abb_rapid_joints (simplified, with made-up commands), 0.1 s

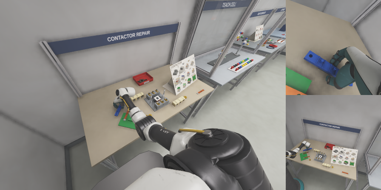R joints 37 -2 58 26 -69 -49, 605 -136 22, 0 1 -100, 70 72 0, 37, tips 15 21 124, 23 73 125, 6 73 125, -10 40 66, -21 39 59. Torso joints 455. Base. Head -32 46. Camera 61 -45 709, 59 -36 -72, -52 -85 0
MoveAbsJ [37.1,-1.8,57.6,25.8,-68.8,-48.8], v10, fine, tool0;
g_MoveTo 37.3;
Set_thumb [15.1,20.7,124.1];
Set_index [23.4,72.9,125.1];
Set_middle [6.0,73.2,124.8];
Set_ring [-9.6,40.2,65.8];
Set_little [-20.9,39.3,59.4];
Set_torso [454.9];
Set_base [0.0,0.0,0.0];
Set_head [-31.5,45.9];

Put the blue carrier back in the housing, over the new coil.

MoveAbsJ [37.1,-1.8,57.5,25.8,-68.6,-48.9], v10, fine, tool0;
g_MoveTo 29.1;
Set_thumb [15.2,25.7,124.1];
Set_index [23.4,68.9,125.1];
Set_middle [6.0,69.2,124.8];
Set_ring [-9.7,40.8,65.9];
Set_little [-21.3,39.2,58.8];
Set_base [0.1,0.1,0.0];
